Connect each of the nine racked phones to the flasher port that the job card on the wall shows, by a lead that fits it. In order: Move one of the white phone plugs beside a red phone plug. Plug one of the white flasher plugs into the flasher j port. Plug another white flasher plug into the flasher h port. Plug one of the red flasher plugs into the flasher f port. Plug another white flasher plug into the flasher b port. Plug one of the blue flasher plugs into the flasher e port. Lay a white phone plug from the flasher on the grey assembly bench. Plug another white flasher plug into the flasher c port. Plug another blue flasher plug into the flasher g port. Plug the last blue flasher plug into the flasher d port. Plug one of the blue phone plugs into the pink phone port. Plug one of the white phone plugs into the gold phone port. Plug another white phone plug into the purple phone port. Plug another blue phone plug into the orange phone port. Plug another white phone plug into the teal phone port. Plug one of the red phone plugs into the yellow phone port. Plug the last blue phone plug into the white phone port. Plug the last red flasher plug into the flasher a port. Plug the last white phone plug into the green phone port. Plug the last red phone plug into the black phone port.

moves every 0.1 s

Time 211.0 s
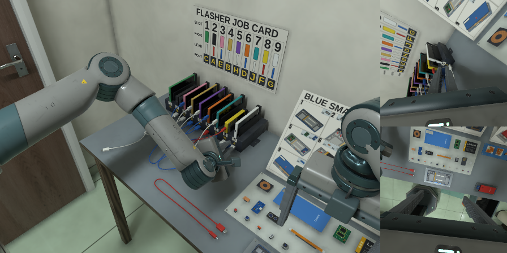C540 R555620315500600500577500436128e579590243 L530666427540540583533578446012e445588409

L487492507520491513500
L493494508520491513500
L498495511520491514500
L504497513519492514500
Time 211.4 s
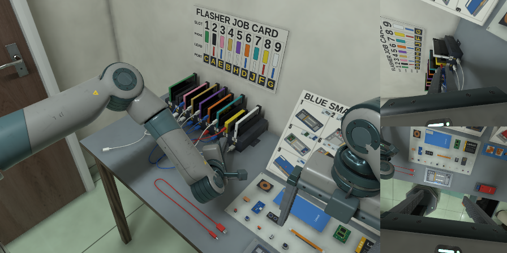C540 R555619314500600500577500436128e579590243 L527664430526525594523592469012e455592400

L509497515519492515500e523529474
L513499516518492515500e520538475
L514501517517493514500e516544477
L514503515513495511500e512545481
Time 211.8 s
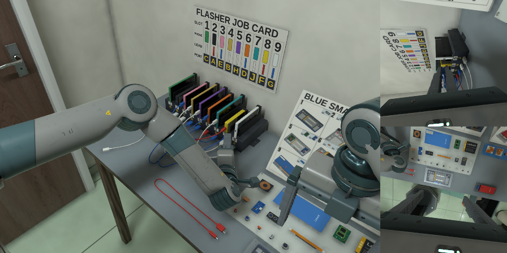C540 R555619315500600500577500436128e579590243 L531664435514510598510599489012e462602392

L512504513510497508500e504538487
L507503509505498505500e502529492
L503502505e499520497
L501501502e497513500
